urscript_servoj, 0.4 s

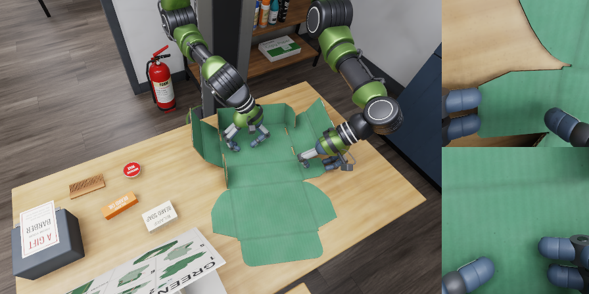R joints -18 4 94 30 -70 98, 548 -41 843, 35 -7 -93, -3 -100 7, 35, tips 0 -24 125, 12 25 130, -12 31 127. L joints 3 32 55 48 -91 85, 650 152 854, 1 -14 -99, -2 -99 14, 48, tips 0 31 130, 12 -34 132, -12 -34 132. Torso joints 674. Base. Camera 991 -194 1517, -56 10 -82, 15 99 1
servoj([-0.3097, 0.0706, 1.6434, 0.5247, -1.2276, 1.7124]) # right
rq_move(183) # right
set_thumb([0.000, -0.024, 0.125]) # right
set_index([0.012, 0.025, 0.130]) # right
set_middle([-0.012, 0.031, 0.127]) # right
servoj([0.0527, 0.5595, 0.9653, 0.8329, -1.5894, 1.4812]) # left
rq_move(157) # left
set_thumb([0.000, 0.031, 0.130]) # left
set_index([0.012, -0.034, 0.132]) # left
set_middle([-0.012, -0.034, 0.132]) # left
set_torso([0.674])
set_base([0.000, 0.000, 0.0000])

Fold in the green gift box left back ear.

servoj([-0.3056, 0.0686, 1.6020, 0.5298, -1.2013, 1.6900]) # right
rq_move(182) # right
set_thumb([0.000, -0.025, 0.128]) # right
set_index([0.012, 0.026, 0.130]) # right
set_middle([-0.012, 0.028, 0.130]) # right
servoj([0.0225, 0.5495, 1.0658, 0.8401, -1.6305, 1.5688]) # left
rq_move(187) # left
set_thumb([0.000, 0.032, 0.130]) # left
set_index([0.012, -0.024, 0.129]) # left
set_middle([-0.012, -0.023, 0.129]) # left
set_torso([0.673])
set_base([0.000, 0.000, -0.0002])
